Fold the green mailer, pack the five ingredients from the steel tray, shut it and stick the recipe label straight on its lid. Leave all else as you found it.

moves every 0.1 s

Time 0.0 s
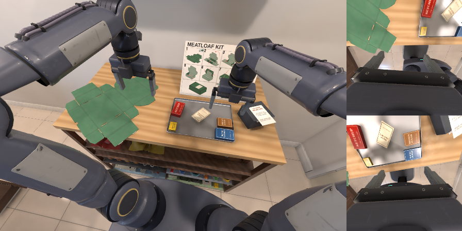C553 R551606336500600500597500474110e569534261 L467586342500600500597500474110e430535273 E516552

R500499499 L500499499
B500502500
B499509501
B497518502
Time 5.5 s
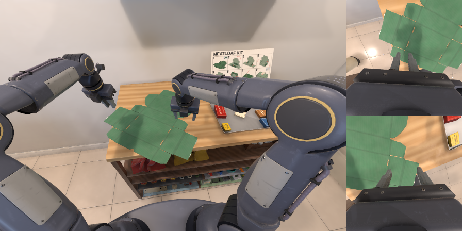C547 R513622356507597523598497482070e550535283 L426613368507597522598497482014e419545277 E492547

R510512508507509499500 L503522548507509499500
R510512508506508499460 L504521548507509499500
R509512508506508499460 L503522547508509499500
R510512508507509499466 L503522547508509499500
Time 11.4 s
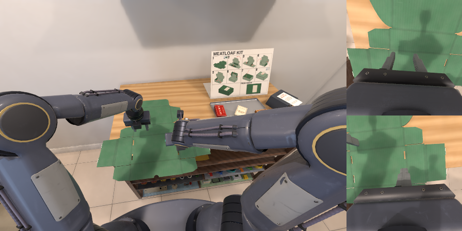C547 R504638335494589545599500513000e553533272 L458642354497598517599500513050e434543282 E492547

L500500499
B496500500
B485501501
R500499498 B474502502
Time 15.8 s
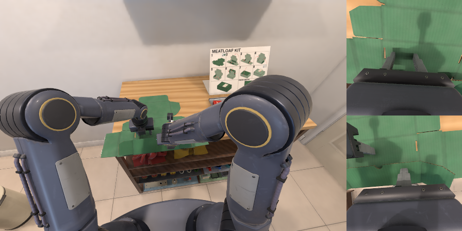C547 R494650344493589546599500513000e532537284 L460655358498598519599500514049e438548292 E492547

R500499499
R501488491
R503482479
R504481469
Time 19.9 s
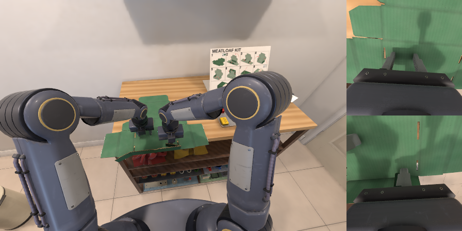C547 R496653339500600501599500515000e538543299 L460655357498598518599500514049e438547291 E492547

R498500493
R502499510
R506499527
R507499539
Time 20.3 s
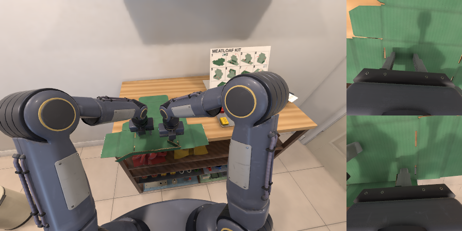C547 R497653346500600500599500515000e538544301 L460655357498598518599500514049e438547291 E492547

R508498545
R515497545
R524498541
R530499536
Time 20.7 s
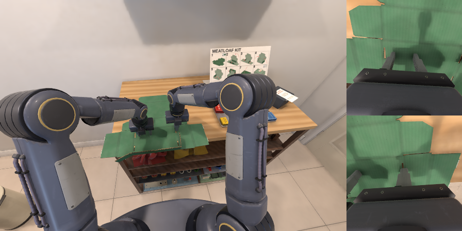C547 R505652365500600500599500515000e540549310 L461655357498598518599500514049e438547291 E492547

R534499534
R535500533
R534501532
R526505525
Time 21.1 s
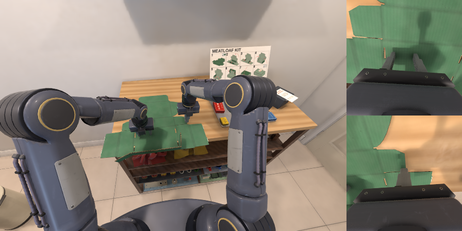C547 R519652379500600500599500515000e545554316 L460655357498598518599500514049e438547291 E492547

R518510518
R508510509
R500507502
R493503499 L499513498
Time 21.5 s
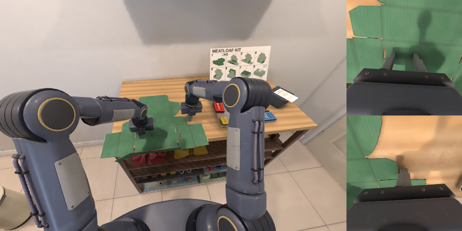C547 R522656383500600500599500515000e546558319 L460655357498598518599500514049e438547291 E492547

R490501498
R493500498
R496499499
R496496499
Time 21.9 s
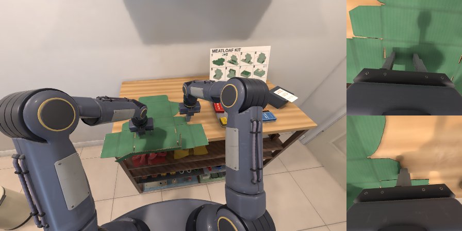C547 R520656383500600500599500515000e545558320 L460655357498598518599500514049e438547291 E492547

R496493499
R495491498
R494490498
R493489498
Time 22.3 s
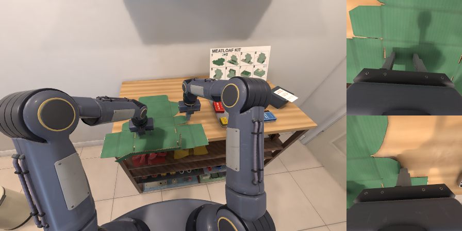C547 R520652382501600501599499515000e545557318 L460655357498598518599500514049e438547291 E492547

R491487498
R489487498
R490490498
R501500499
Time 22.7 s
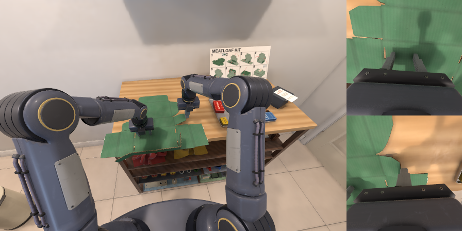C547 R518648382501600501599499515000e544555317 L460655357498598518599500514049e438547291 E492547

R513511501
R513518501
R505519500
R496512499
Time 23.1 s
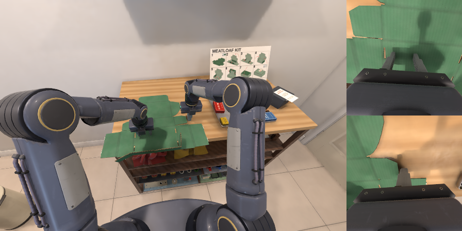C547 R522655383500600500599500515000e546557319 L460655357498598518599500514049e438547291 E492547

R491503498
R490493498
R491486499
R488482498
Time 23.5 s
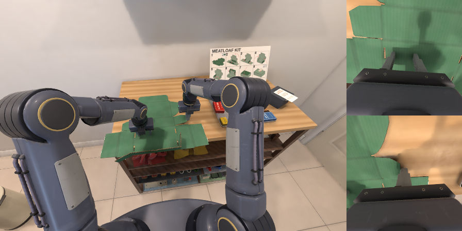C547 R519652382501600500599499515000e545557318 L460655357498598518599500514049e438547291 E492547

R484481497
R474480496
R464481494
R456487493
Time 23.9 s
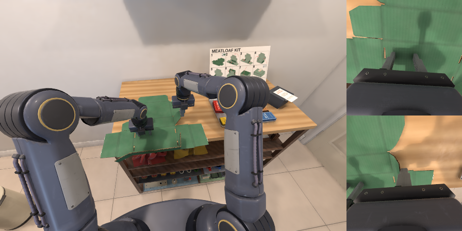C547 R508643381500600500599500515000e541554316 L460655357498598518599500514049e438547291 E492547

R457497494
R464502495
R469507495
R475512496
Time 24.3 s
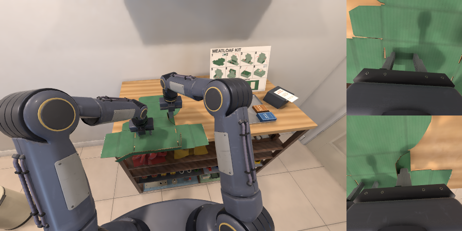C547 R494645378500600500599500515000e533556316 L461655357498598518599500514049e438547291 E492547

R480517497
R487516498
R492514499
R495512499
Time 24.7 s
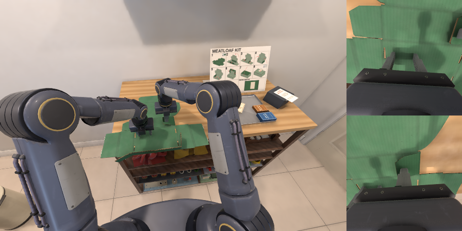C547 R488652378500600500599500515000e528560318 L461655357498598518599500514049e438547291 E492547

R497509499
R499505499
hold
hold
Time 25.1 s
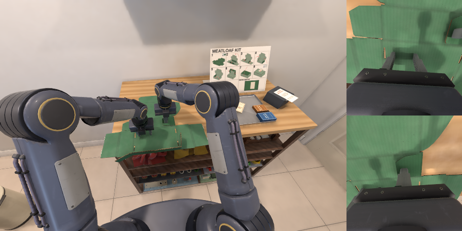C547 R488654378500600500599500515000e528561319 L461655357498598518599500514049e438547291 E492547

R504491497
R508484491 L499512498
R509485477 L499507498
R507493465501500500540 L497501497500501500460
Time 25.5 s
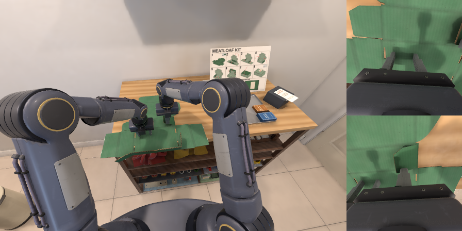C548 R491649370500600501599500515000e531555314 L461655356498598518599500514049e438547290 E492547

R500502466506500501540 L485491489499501500460
R494509474511500501540 L471482479498500500460
R494512484511500501540 L462485473498500499500
R496513492509500501531 L456494470497500500500
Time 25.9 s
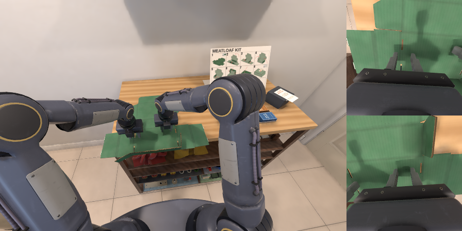C547 R490653361498599515599500515041e532548305 L447650347499599515599499513028e431543282 E492547

R499512499 L455500471496499500464
R500510499 L455501469496499500500
R501509500 L458501467497500500500
R501510499500500500500 L463501463497500500500
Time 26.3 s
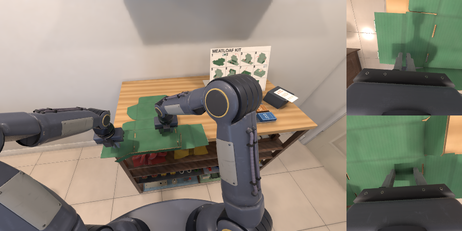C547 R489655361497598517599500515050e530548305 L428650333499599510599500514002e422541270 E492547

R501511499500500500500 L478503456497499500500
L494503450497499500500
L505503447497500500500
L514503450497500500500
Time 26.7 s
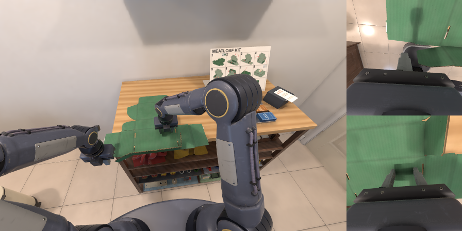C547 R489655361497598518599500515050e530548305 L426652311499600506599500514000e419537256 E492547

L530503466496500500500
L542503489496500500500
L537502517497499500500
L524502534497499499500
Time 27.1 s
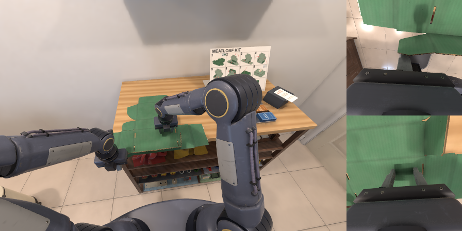C547 R489655361497598518599500515050e530548305 L441653311499600502599501515000e421537258 E492547

L512501526
L504500509
hold
hold
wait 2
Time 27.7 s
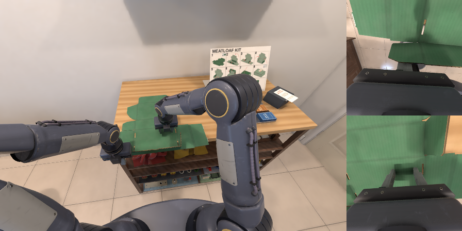C547 R489655361497598518599500515050e530548305 L443653315500600501599500515000e423538265 E492547

L501500501
hold
L500500501
hold
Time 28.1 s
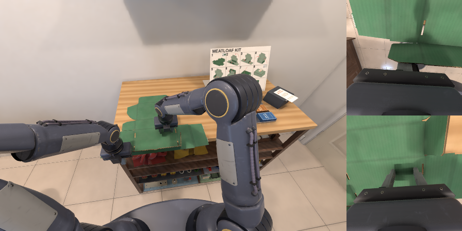C547 R489655361497598518599500515050e530548305 L443653316500600501599500515000e423538265 E492547

hold
L493500513
L486499526
L489500531
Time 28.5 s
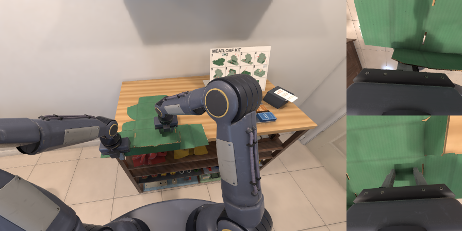C547 R489655361497598518599500515050e530548305 L439653323500600501599500515000e423539268 E492547

L497500530
L507500529
L516499528
L523499523
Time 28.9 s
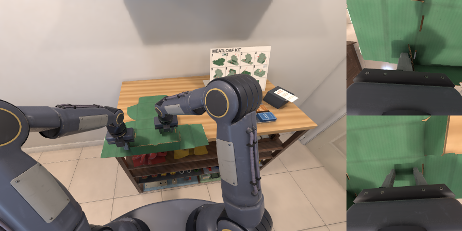C547 R489655361497598518599500515050e530548305 L443653335500600500599500516000e425543278 E492547

L527499516
L527500507
L527500501
L525500496
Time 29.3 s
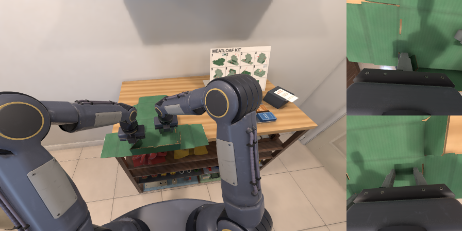C547 R489655361497598518599500515050e530548305 L455653338500600500599500515000e430544283 E492547

L522500491
L517500488
L512499488
L508499490
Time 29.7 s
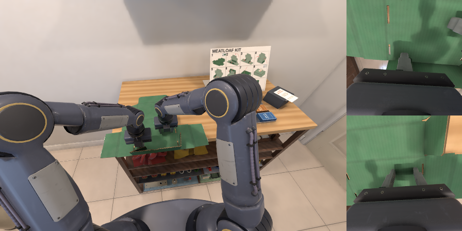C547 R489655361497598518599500515050e530548305 L461653334500600501599500515000e433543282 E492547

hold
L495499508
L487499523
L482499536
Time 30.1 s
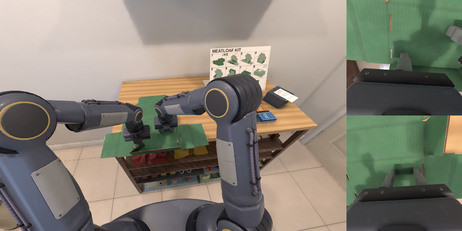C547 R489655361497598518599500515050e530548305 L458653340500600501599500516000e433544284 E492547

L481498541
L474497539
L466498532
L460498526
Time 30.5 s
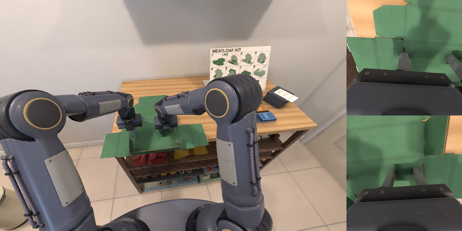C547 R489655361497598518599500515050e530548305 L445652355500600500599500516000e429550292 E492547

L458499523
L456499523
L458501521
L469506516
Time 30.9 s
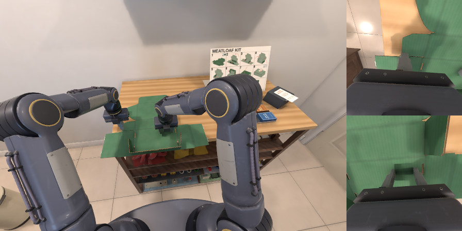C547 R489655361497598518599500515050e530548305 L427652365500600500599500516000e423555296 E492547

L479510512
L490509506
L500506502
L507503501
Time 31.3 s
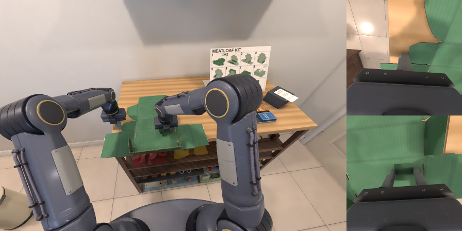C547 R489655361497598518599500515050e530548305 L423656367500600500599500515000e421559299 E492547

L510501501
L509500500
L508499500
L508497500
